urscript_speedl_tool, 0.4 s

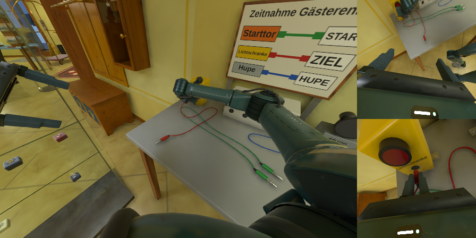R 83 343 622, 34 64 69, 75 27 -61, 13. L -295 151 255, 65 60 46, 27 38 -88, 110. Base. Camera 397, 0 62 78, 100 0 0

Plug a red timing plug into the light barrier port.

speedl(in_tool([0.013, 0.000, 0.014, 0.00, 0.00, 0.00]), a=5) # right
rq_move(255) # right
speedl(in_tool([0.000, 0.000, 0.000, 0.00, 0.00, 0.00]), a=5) # left
rq_move(0) # left
set_base([0.000, 0.000, 0.000])
